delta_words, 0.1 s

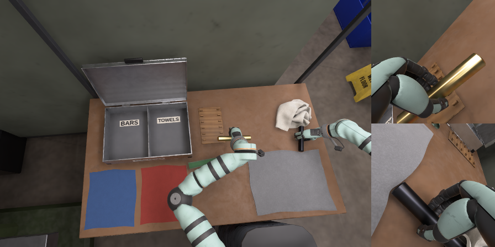R 585 1029 296, 0 100 0, -99 0 17, 23, tips 13 22 105, 18 57 106, 3 57 106. L 217 915 265, 0 100 2, 8 2 -100, 15, tips 14 -26 104, 19 -54 105, 3 -55 105. Base. Camera 1891, 0 94 35, 100 0 0

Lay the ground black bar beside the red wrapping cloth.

R right 0 close 12t501514496i499491497m501495498 L up 2 close 15t501485495i499512496m500503499 B500500500
